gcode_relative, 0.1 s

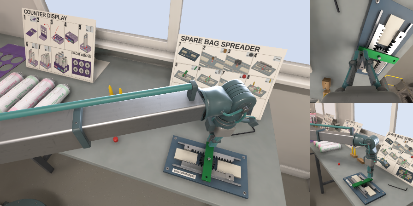R 533 -837 67, 0 0 -100, -94 -35 0, 8. Base. Camera 178 -721 617, 64 18 -75, 29 -96 2

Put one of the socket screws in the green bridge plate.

G91 G1 X0.0 Y0.0 Z-1.7 A0.0 B0.0 C0.0 S0.4
